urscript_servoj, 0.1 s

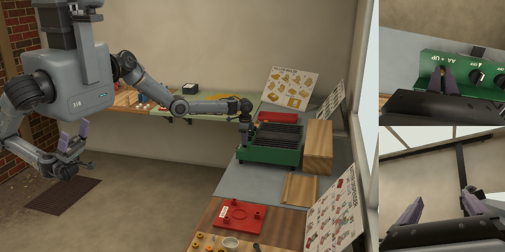R joints -53 -1 -4 136 -12 70 -3, 233 -201 487, 45 2 89, -19 98 7, 94. L joints 28 30 43 48 -11 -88 -26, 434 701 115, 0 -1 -100, -24 97 -1, 12. Torso joints 642. Base. Camera 1200 -881 932, -54 75 -38, 82 57 -5
servoj([-0.9275, -0.0227, -0.0748, 2.3708, -0.2115, 1.2239, -0.0545]) # right
rq_move(0) # right
servoj([0.4973, 0.5264, 0.7517, 0.8294, -0.1957, -1.5414, -0.4451]) # left
rq_move(222) # left
set_torso([0.642])
set_base([0.000, 0.000, 0.0000])

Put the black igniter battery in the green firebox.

rq_move(189) # left
